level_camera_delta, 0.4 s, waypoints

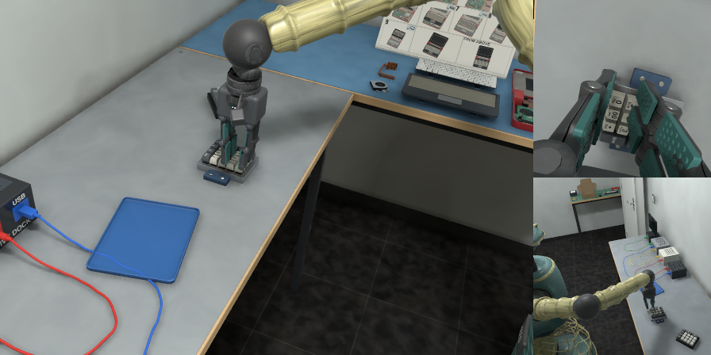R 2 598 878, -1 100 0, -93 -1 38, 25. Camera 670, 6 60 80, 100 -10 0

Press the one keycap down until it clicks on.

R499493502499500499540
